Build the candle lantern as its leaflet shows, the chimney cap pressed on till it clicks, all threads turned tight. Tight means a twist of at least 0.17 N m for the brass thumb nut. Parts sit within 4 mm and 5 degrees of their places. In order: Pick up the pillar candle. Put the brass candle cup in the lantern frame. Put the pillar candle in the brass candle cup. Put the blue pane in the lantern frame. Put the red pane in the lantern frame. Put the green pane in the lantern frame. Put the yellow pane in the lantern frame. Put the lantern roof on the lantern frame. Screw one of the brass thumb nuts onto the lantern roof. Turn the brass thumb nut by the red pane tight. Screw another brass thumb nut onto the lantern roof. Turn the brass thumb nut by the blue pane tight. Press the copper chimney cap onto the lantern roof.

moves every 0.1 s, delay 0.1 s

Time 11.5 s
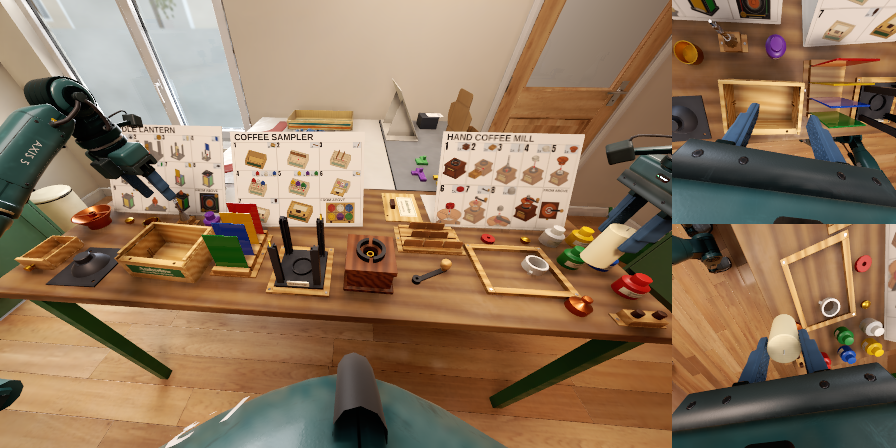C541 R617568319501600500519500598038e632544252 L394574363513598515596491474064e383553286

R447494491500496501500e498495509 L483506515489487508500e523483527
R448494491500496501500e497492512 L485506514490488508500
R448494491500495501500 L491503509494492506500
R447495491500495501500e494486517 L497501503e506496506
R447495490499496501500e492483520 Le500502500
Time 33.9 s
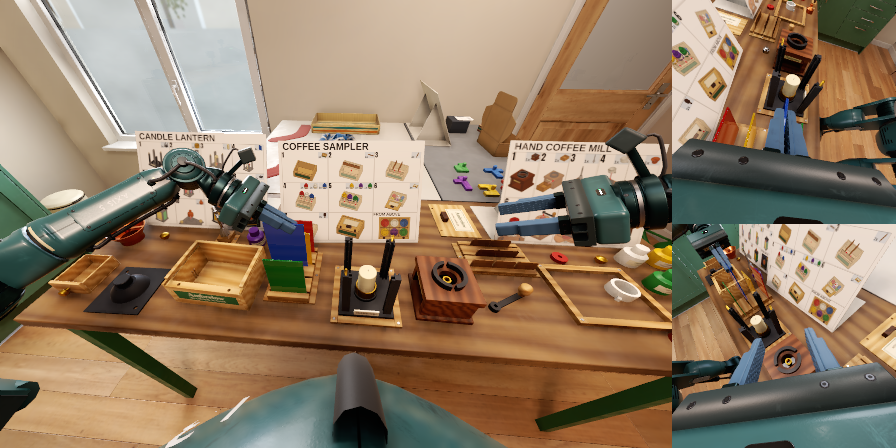C541 R570562326429555544553500585054e635540232 L478574338582557492493497400003e385559286

L512460501
L519468501501499500500
L526475501
L533481501501500500500
L540488502
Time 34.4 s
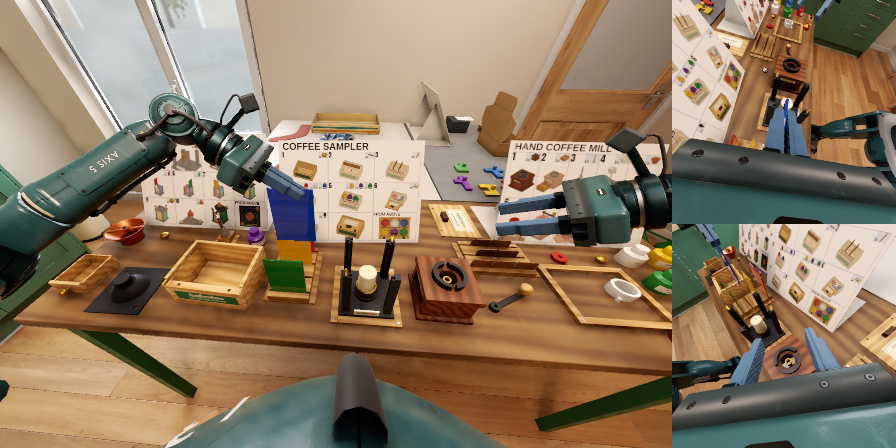C541 R570562326429555544553500585054e635540232 L486555338582557493494497400003e391553294

L546494502501500500500
L550498502
L552499502502499500500e535494522
L553499502e535490520
L549500501e535492517
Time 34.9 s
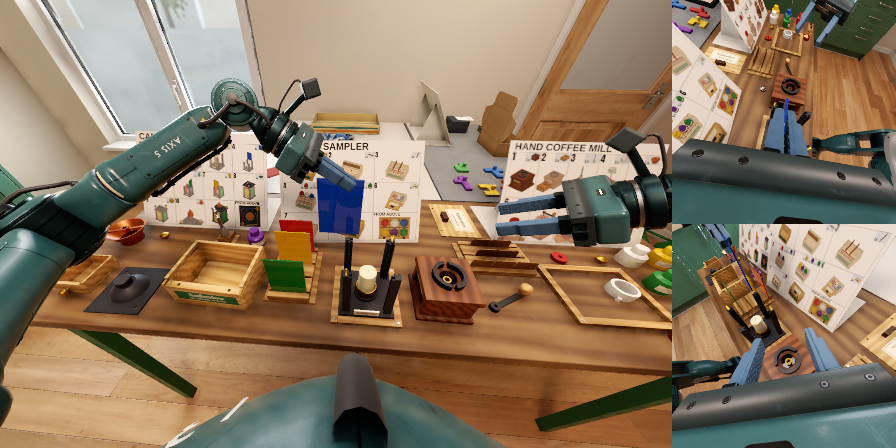C541 R570562326429555544553500585054e635540232 L510552339582557494494499400003e407550306

L532501501501500500500
hold
hold
hold
L501504501
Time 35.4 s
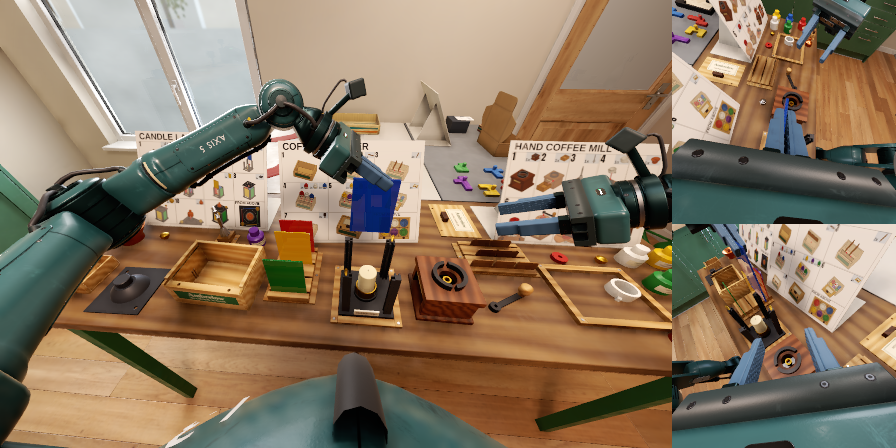C541 R570562326429555544553500585054e635540232 L524552340582557495494500400003e417548311

L502508502
L502513502
L500515501
L500514500
L500511500
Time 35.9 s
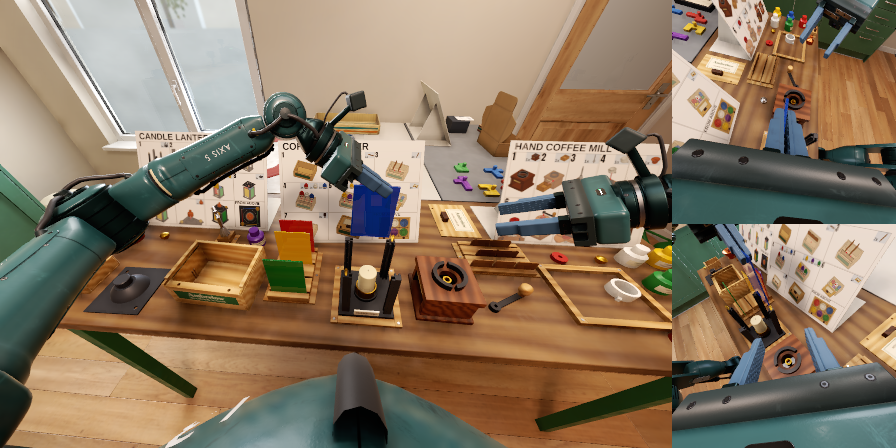C541 R570562326429555544553500585054e635540231 L525556340582557495494500400003e417551310

L500506500
L499503500499500500500
hold
hold
L500514500
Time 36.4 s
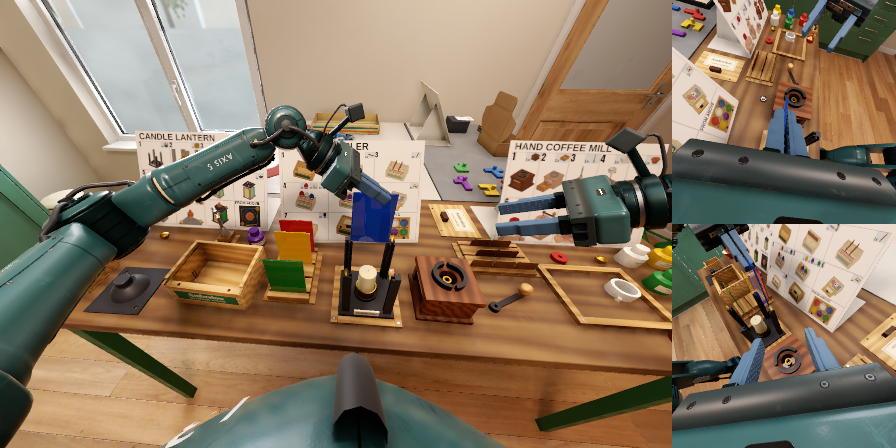C541 R570562326429555544553500585054e635540231 L525560340582557494494499400003e416553310

L500529499
L499537499
L499537499
L499536499
L500535499500500501500
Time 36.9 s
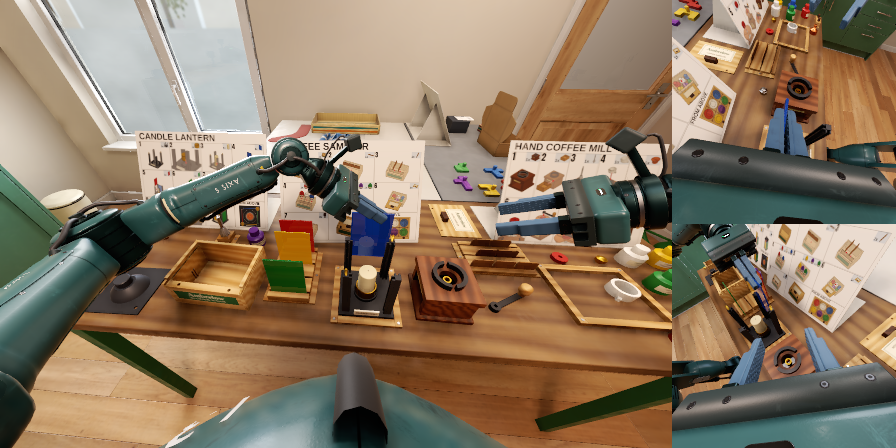C541 R570562326429555544553500585054e635540231 L525574340582557495494500400003e415560308

L500532499
L500528499
L499521499
L499515499
L499508499
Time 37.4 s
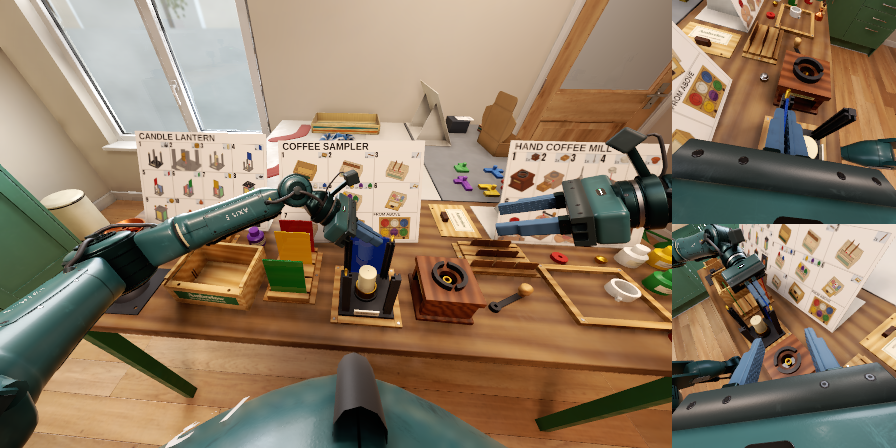C541 R570562326429555544553500585054e635540231 L525589340582557495494500400003e415568305

hold
hold
L500502499500500501519
hold
hold
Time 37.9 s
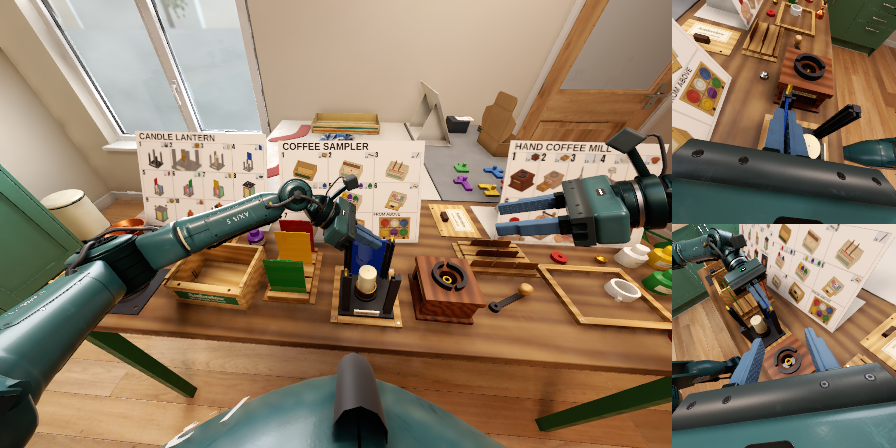C541 R570562326429555544553500585054e635540232 L524591340582557495494500400008e415569305

hold
L500499500
hold
L499490501
L497472502
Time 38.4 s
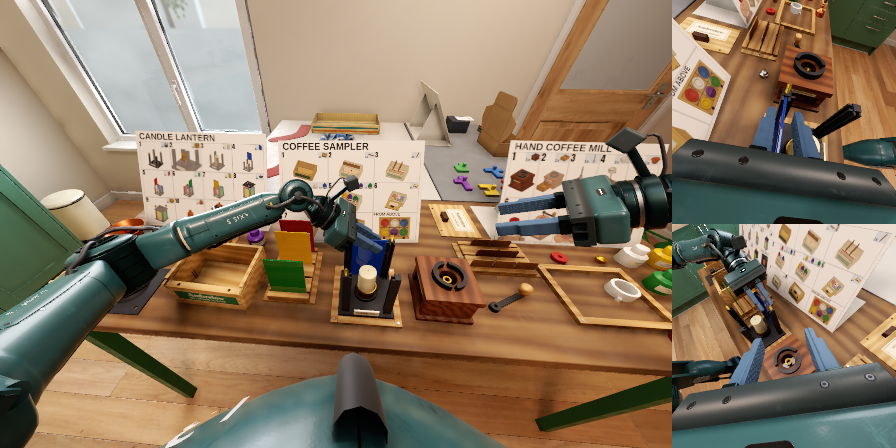C541 R570562326429555544553500585054e635540232 L525591340582557495494500400022e415568305

L492461504
L486464506499500500500
L478472508499500500504
L470479511
L463486514
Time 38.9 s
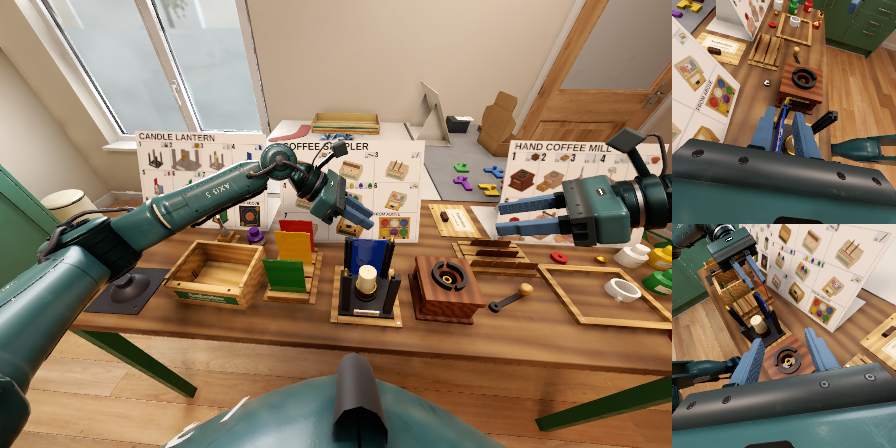C541 R570562326429555544553500585054e635540231 L517574343582557495494499400026e412561306

L456493517499500500500
L452498518
L451500518499500500500
L450500519
L449500519499500500500
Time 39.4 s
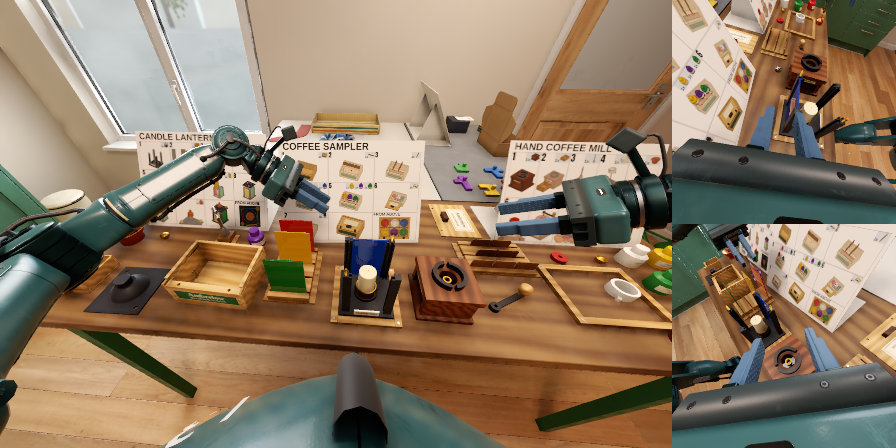C541 R570562326429555544553500585054e635540232 L492571352582557494494498400026e401559300

L451502518
L456506517
L467516513499500500500
L482529507
L494529502
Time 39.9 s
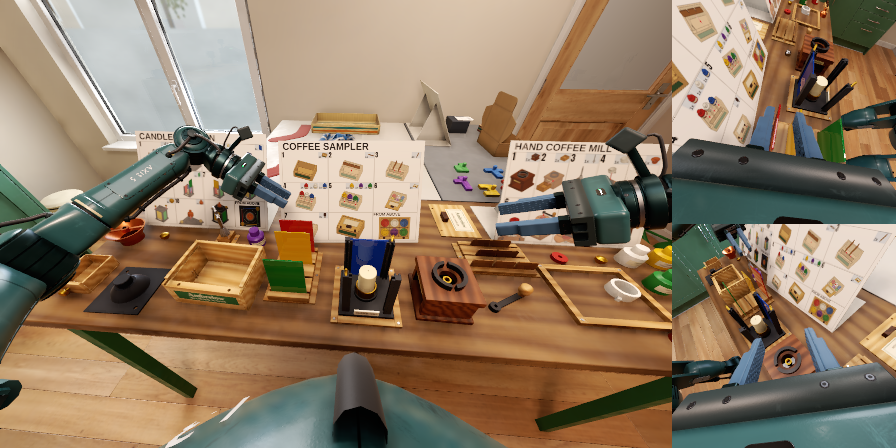C541 R570562326429555544553500585054e635540232 L470576360582556493494497400026e396559296

L499516500
hold
hold
L507507499
L513514499
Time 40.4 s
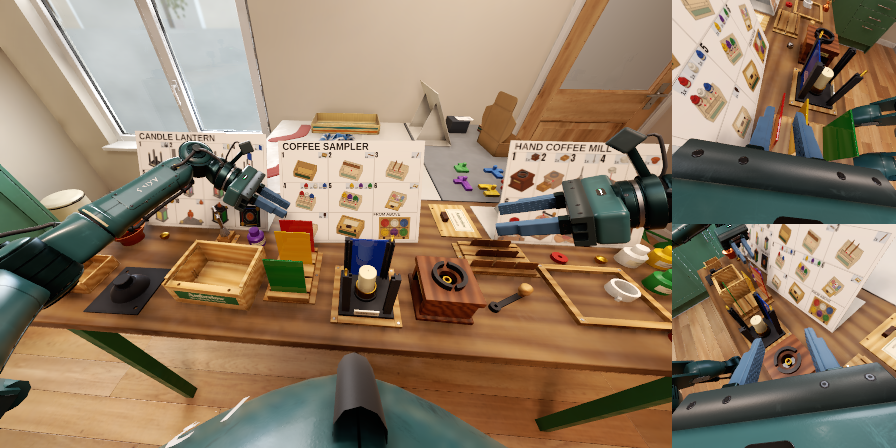C541 R570562326429555544553500585054e635540232 L470582360582557493494497400026e396562295

L517518498
L516517498
L517518498
L515516499
L509510499
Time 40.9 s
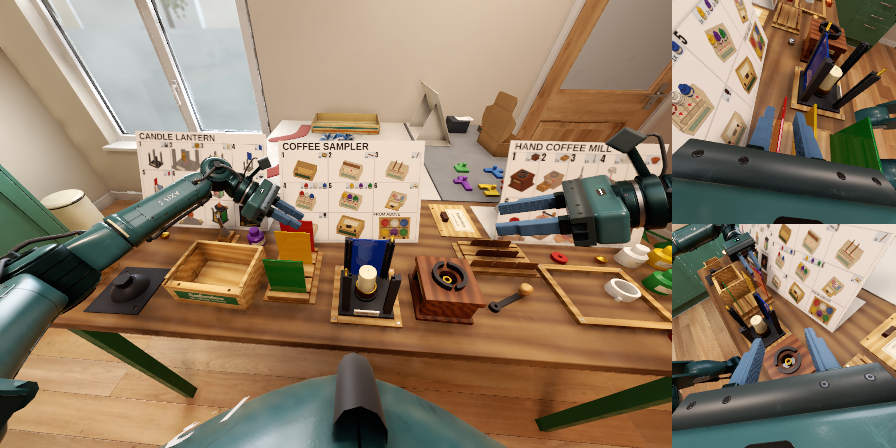C541 R570562326429555544553500585054e635540232 L478591360582557493494497400026e399566296

hold
hold
L500500500500500500474
hold
hold
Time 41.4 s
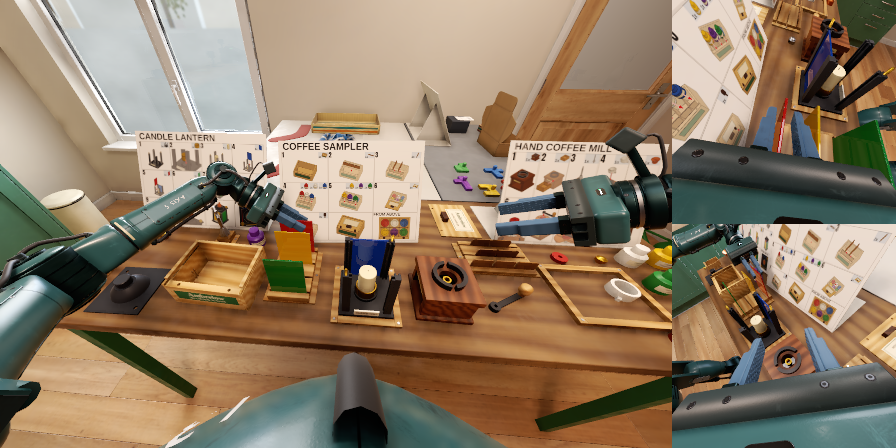C541 R570562326429555544553500585054e635540232 L480593359582557493494497400017e400567296

hold
hold
hold
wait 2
L500479500e497488503
L500458501
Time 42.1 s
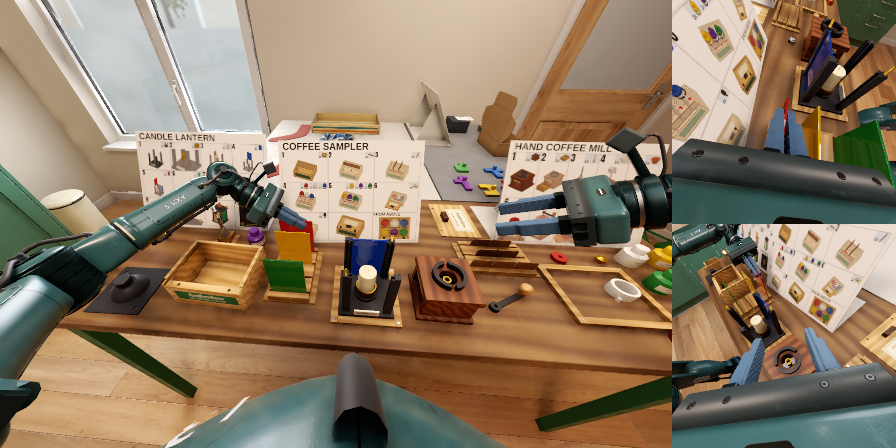C541 R570562326429555544553500585054e635540232 L480593359582557493494497400003e400567296

L500448501
L501450500
L501452500500499500500
L502455499500498500500
L503461498500496500500
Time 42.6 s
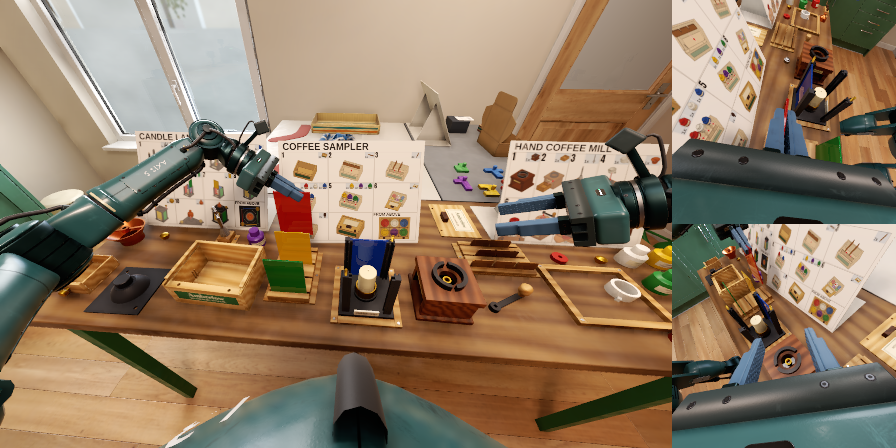C541 R570562326429555544553500585054e635540231 L480569359582557494494497400003e399557299

L505468497500493500500
L507476495500490500500
L508482494500488500500
L510490493500485500500
L511495492501483500500
